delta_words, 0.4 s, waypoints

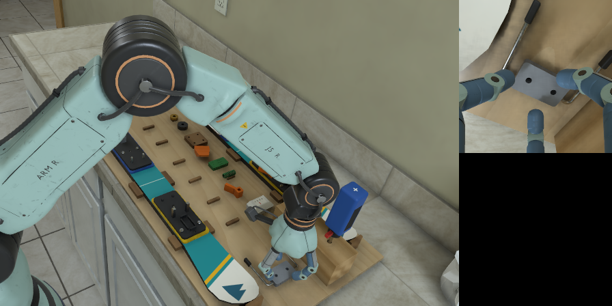R 205 707 529, 0 100 1, 81 0 59, 47, tips 0 -31 146, 27 16 147, -27 16 146. Base. Camera 750, 8 62 78, 99 -13 0

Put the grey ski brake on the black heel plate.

R left 1 down 15 away 2 tipaway 0 open 1t500500500i500500500m499500500 B500500500
